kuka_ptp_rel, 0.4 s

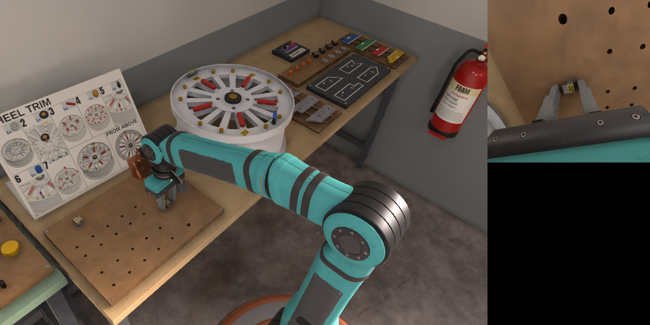R joints -7 -9 120 0 69 -4, 539 61 19, 0 1 -100, -19 98 1, 32. Base. Camera -105 459 919, 48 -53 -70, -69 -72 8

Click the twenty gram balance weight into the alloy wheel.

PTP_REL {A1 0.01, A2 0.04, A3 0.06, A4 0.01, A5 0.05, A6 -0.03}
GRIP(0.2)
